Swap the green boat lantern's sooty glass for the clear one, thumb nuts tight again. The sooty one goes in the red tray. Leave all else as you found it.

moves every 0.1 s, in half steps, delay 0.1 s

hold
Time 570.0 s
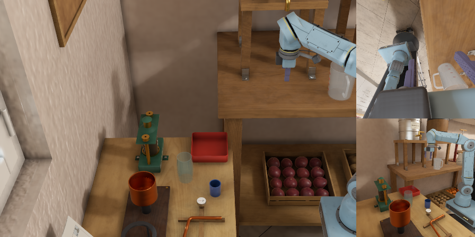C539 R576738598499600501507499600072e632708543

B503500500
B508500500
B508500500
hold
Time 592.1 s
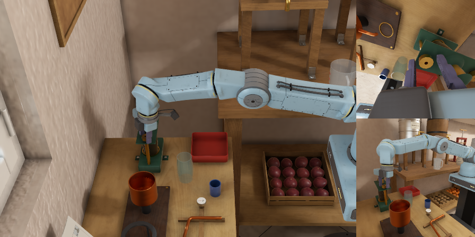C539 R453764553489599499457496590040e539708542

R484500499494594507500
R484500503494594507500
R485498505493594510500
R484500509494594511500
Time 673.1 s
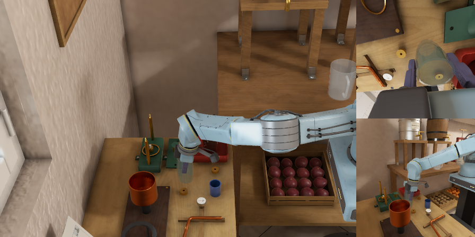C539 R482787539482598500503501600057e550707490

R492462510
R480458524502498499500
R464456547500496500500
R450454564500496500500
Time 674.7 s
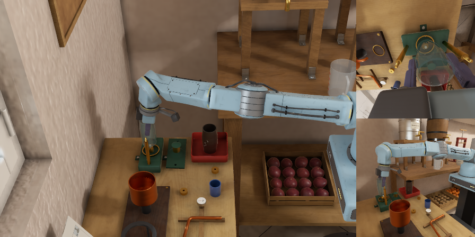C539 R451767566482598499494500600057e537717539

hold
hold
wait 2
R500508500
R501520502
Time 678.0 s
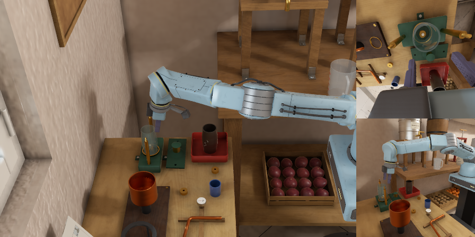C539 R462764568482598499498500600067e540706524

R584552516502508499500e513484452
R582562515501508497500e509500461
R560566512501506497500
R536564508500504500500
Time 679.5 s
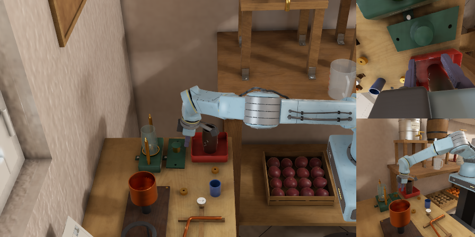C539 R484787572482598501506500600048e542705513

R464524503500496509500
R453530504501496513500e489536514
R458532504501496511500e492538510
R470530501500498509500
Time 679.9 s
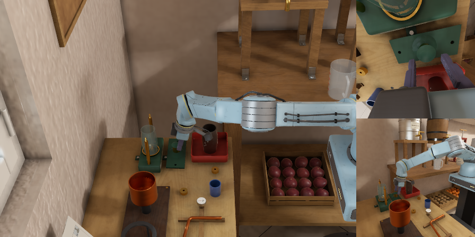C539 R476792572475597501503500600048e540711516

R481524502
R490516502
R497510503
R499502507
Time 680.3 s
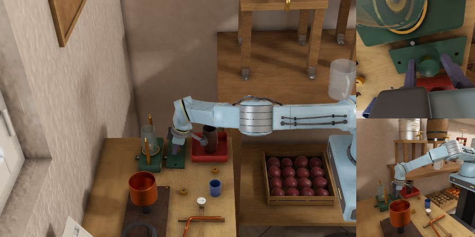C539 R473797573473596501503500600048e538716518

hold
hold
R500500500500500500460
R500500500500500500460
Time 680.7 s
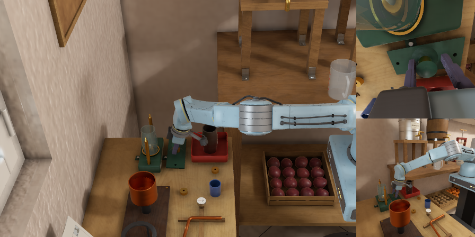C539 R472797574473596501503500600048e538716519

R500500500500500500460
R500500500500500500460
hold
hold
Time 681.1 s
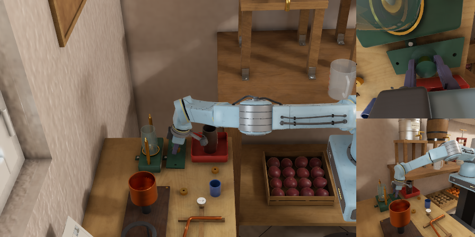C539 R472797574473596501503500600035e538716519

hold
hold
R500486500
R500468500
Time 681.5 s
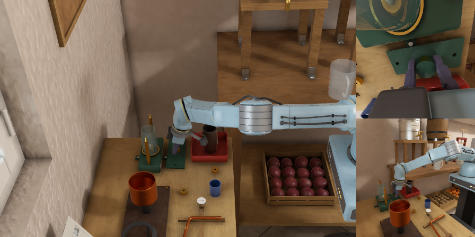C539 R472797574473596501503500600034e538716519

R500436500
R500410500e512448492
R497386499e516440491
R491380495e516440497
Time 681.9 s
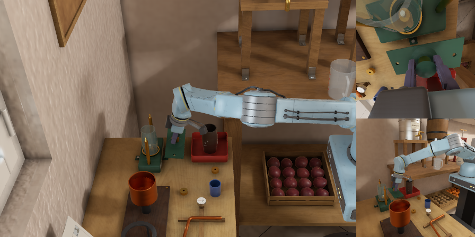C539 R472781574473596501503500600034e540708518

R474382487
R458390480
R440416475
R431446479500502500500
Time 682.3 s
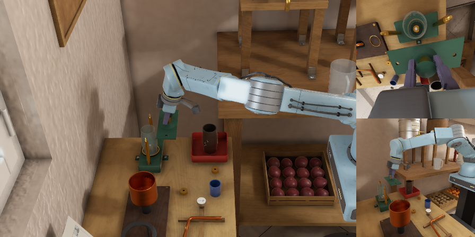C539 R466756570473596501503500600034e543697519

R430480490
R437502502
R455516507
R476520505
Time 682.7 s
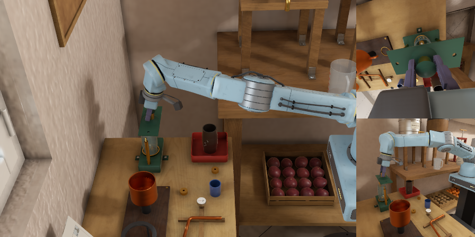C539 R452752569473596502504499600034e540704531

R491514500
R498506501
hold
R500500500500502500500
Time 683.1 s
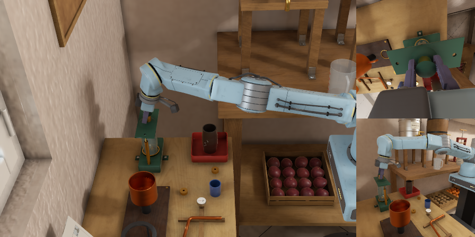C539 R450755569473596501504500600034e538708536

hold
hold
hold
R498502501500498496500
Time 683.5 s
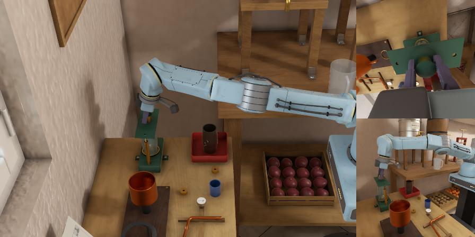C539 R450755569473596501505500600034e538709536

R496508502500496491500
R499514503498496492500
R500516500
R502516499500500500500
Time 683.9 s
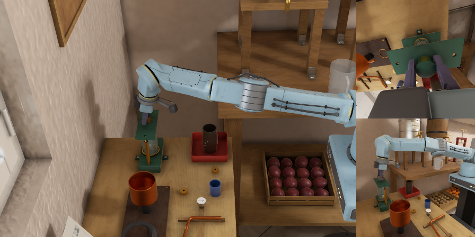C539 R450757570478597500502500600034e538713542

R501518502
R500518500
R500514500
R500508500
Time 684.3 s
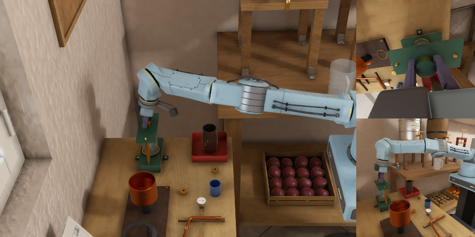C539 R450761570477597501502500600034e538714541

hold
R500500500
hold
R500500500500500500512
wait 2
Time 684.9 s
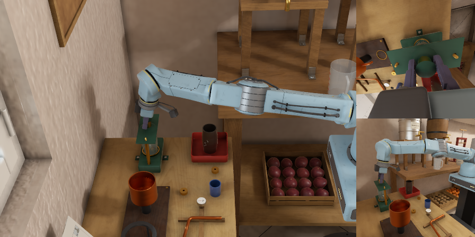C539 R449762570477597501502500600035e537714541

hold
hold
hold
R500494496
R502482490
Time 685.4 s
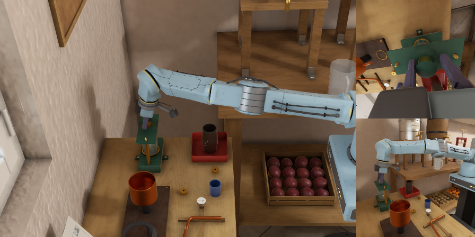C539 R450762570477597501502500600046e537714541

R507464490499496498500
R515448495500492496500
R533444496500484491500e509460476
R551452486500474487500e512452455
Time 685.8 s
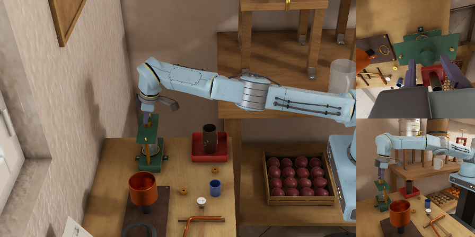C539 R452753568480598500498500600046e538710540

R555478471501468484500e513458441
R554508460502466481500e511474438
R552544445506462480500
R551570433508458479491
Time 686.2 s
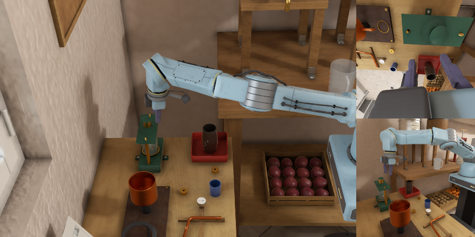C539 R464751561492600498475500597046e541701528

R550584427508456479500
R547586430511458480500
R545586431513458481500e512532420
R545586429513458481500e517540417
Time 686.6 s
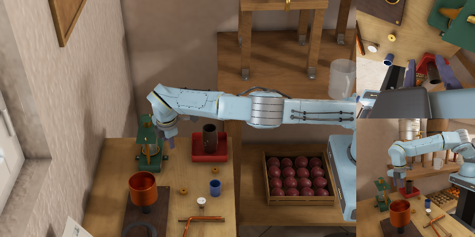C539 R474769546507600505445500584037e543703511

R543580434512460483500
R540574442513464485500
R533562452513470490500
R526548460510476493500
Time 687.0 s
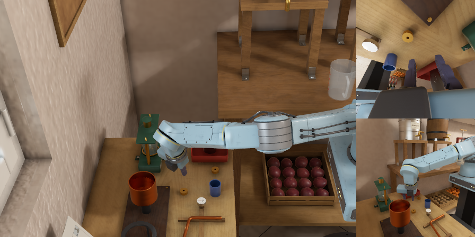C539 R483786532515597518423500564037e546711495

R517532475506484495500
R509520485503490497500
R504510494
R501502497
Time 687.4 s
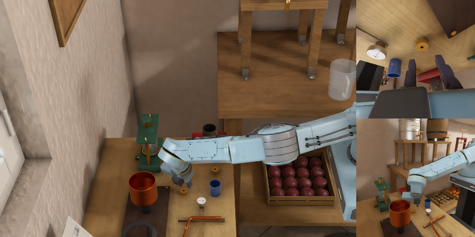C539 R486792527516596524417501555037e549715487

hold
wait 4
R499510498502500499500e502514495
R498522495e499528494
R495532494e499528498
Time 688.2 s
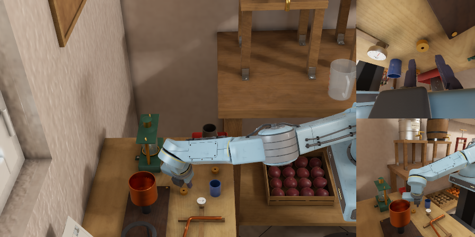C539 R486793527516596524417500555037e549717487

R497536497501500502500
R497530499
R499522498
R496512502
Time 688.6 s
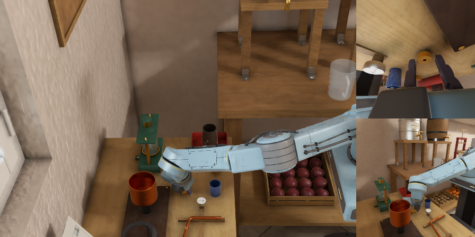C539 R485800526516596525417500555037e548722487

R494504505
hold
hold
R499500498500500500463
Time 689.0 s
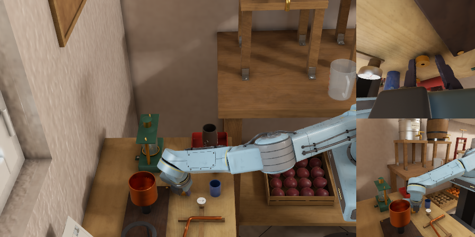C539 R484802526516596525417500555037e548723488

hold
hold
hold
hold
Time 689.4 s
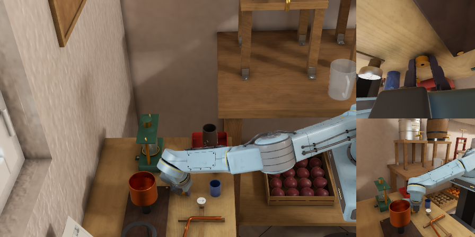C539 R484802526516596525417500555026e548724488

hold
hold
hold
R500488500
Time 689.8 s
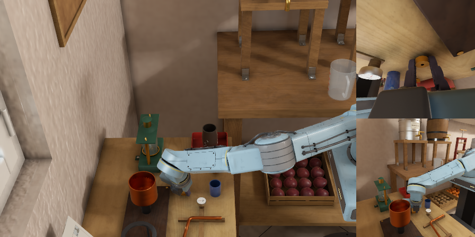C539 R484802526516596525417500555025e548724488

R500472504500498500500
R495452518500492500500
R490438535500484500500
R481430559500472500500e494450529
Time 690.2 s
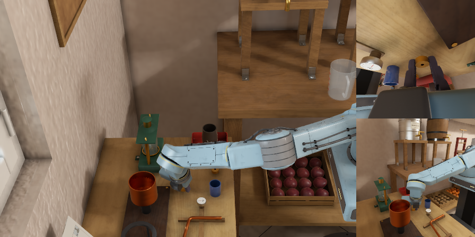C539 R484796528515596525415500553025e548719489

R477428579500464500500e491452539
R474432589500460500500
R474432593500458500500
R474434593500458500500
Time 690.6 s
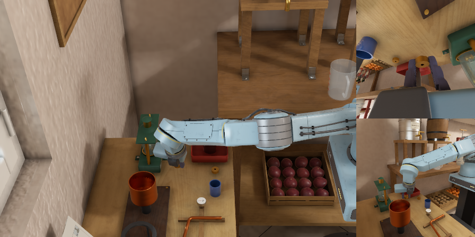C539 R479781544508596528405499530025e546708497

R472434592500456500500
R472432592500456500500e493460571
R473434589500458500500e496466572
R473434589500458500500e496468579
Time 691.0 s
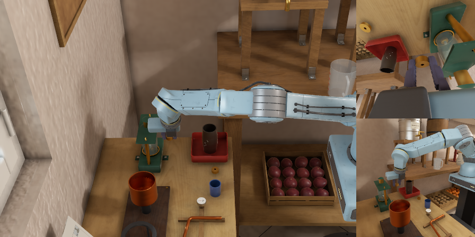C539 R473766564499595530400500498025e544698512

R471438590498456501500e497476585
R460454582498456501500
R453474570500458500500
R449496547500466500500e488534589
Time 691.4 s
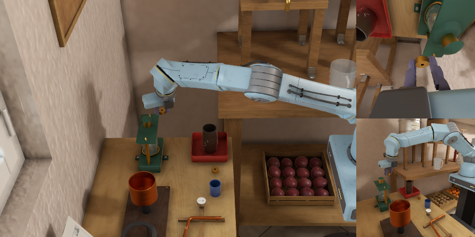C539 R467753583490596528406500466025e543694531

R451510531500472500500
R462514517499482503500
R477514506499490503500
R490504502500496500500
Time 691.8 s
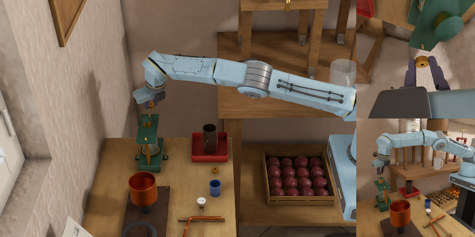C539 R457754591484596525415500447025e541703547

R498502501
R500502500500500500500
hold
hold
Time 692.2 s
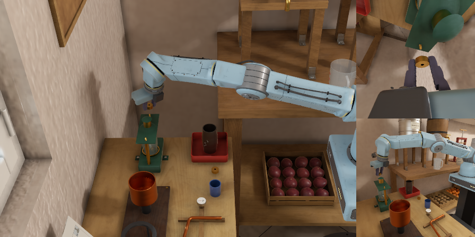C539 R456755591484595525416500445025e540706549

hold
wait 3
R498510501
R497520503
R497528503
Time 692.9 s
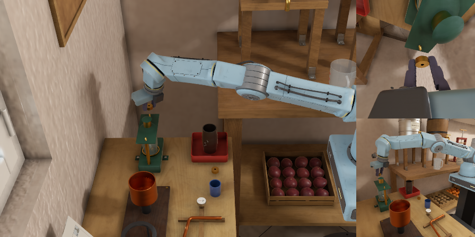C539 R455756591483595525416500445025e540706549

R497528503
R498524501
R500520500
R502516499
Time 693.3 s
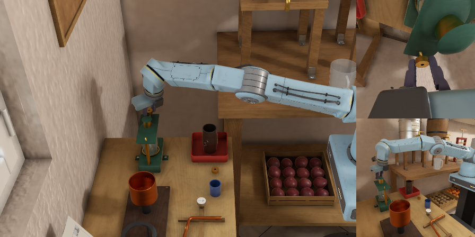C539 R455761592484595525416500445025e539710550

R500512500
R500506500
hold
hold
R501504497494520501500
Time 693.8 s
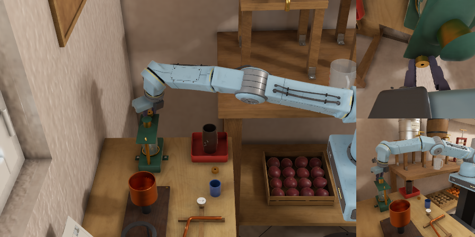C539 R455763592483595525416500445025e539710550

R504504494485544505500
R505504491473572512500
R503504488464594518500
R500504487458606519500
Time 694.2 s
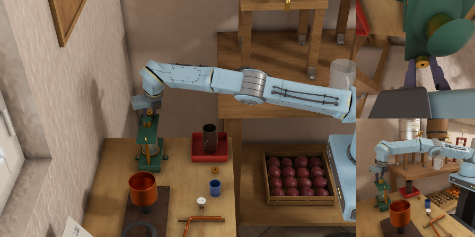C539 R455764591487597520404492473025e539714553

R496502486458608519500
R495500489463606515500
R493498490469604510500
R492498493477600506500
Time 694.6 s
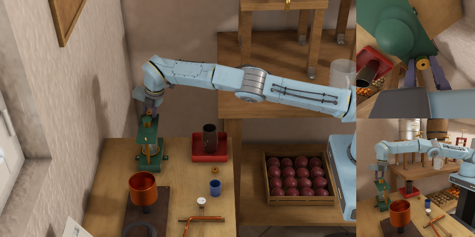C539 R455764588482598502416484551026e540714557

R493498494483598506500e493498479
R492498497485596505500e497500475
R492498497487594506500
R491498500490594507500
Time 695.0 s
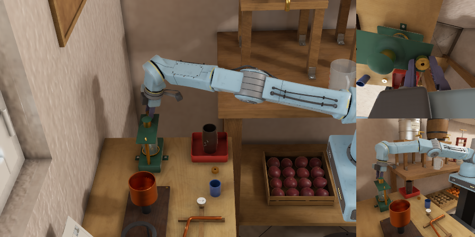C539 R453764587478598501473493596025e539714555

R492498502490592507500
R492498502489592509500
R493498503490592511500
R494496505490594516500
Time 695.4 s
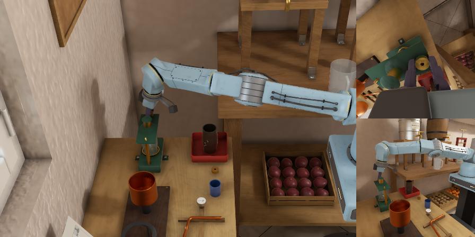C539 R451764587476596510540501592025e538715551

R494496507486592517500
R495496509479594521500
R496496511474594525500
R499494512465598525500
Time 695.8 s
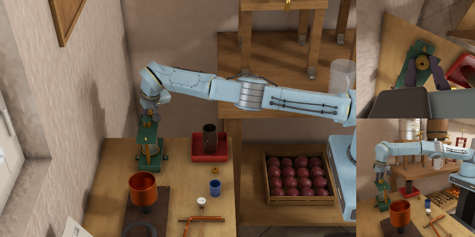C539 R449763589475595519588514545026e538716548

R501494511452600524500
R503496512444598521500
R507498510443598515500e506500522
R509500509449600508500
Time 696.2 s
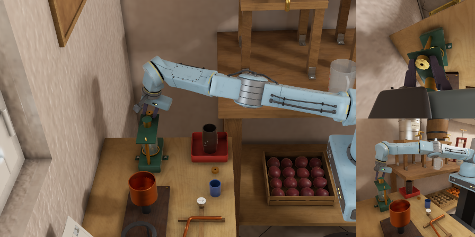C539 R449763591469595508590531469027e539716553

R510502508459602501500
R511502506467596495500
R511502506475592494500
R511502504483580492500
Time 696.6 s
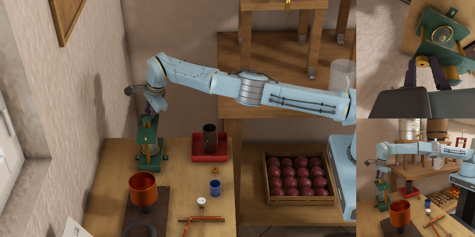C539 R451763593468595500542514410026e539717555

R507500501491556495500
R505500502495532498515
R503498503
R500496504500494500500
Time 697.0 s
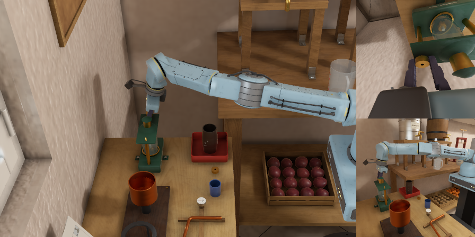C539 R452764593473596504500504400028e539718554

R494496507505472502500
R490498507511448504500
R487496501516424506500
R486494493523408507500
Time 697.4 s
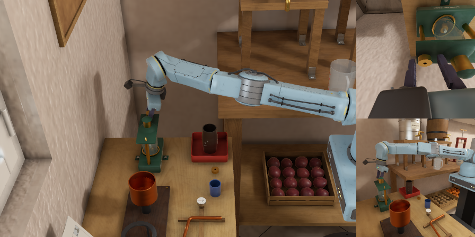C539 R451763595471596502520508402040e539718558

R487494491531402506500
R490494487541400499500
R493496485550402490500
R494500483555406486500
